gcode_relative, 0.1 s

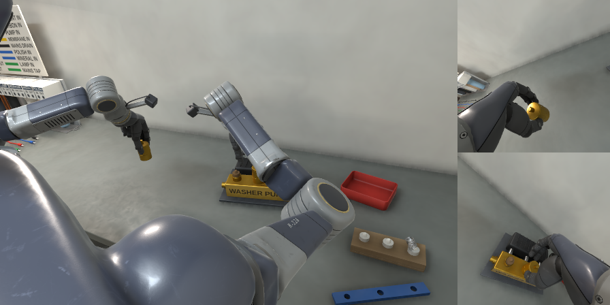R 596 57 156, 0 0 -100, 99 17 0, 30, tips 15 24 124, 23 69 125, 7 69 125, -10 40 66, -21 39 60. L 490 350 178, 0 -1 -100, -82 -57 0, 30, tips 15 -24 124, 24 -69 125, 7 -70 125, -10 -43 56, -22 -41 51. Base. Camera -1 -334 594, 69 51 -51, 54 -84 -11

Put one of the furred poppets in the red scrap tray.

T1 G91 G1 X0.7 Y9.8 Z-12.5 A0.0 B0.0 C0.0 S29.8
T2 G91 G1 X0.0 Y0.3 Z-0.1 A0.0 B0.0 C0.0 S15.0
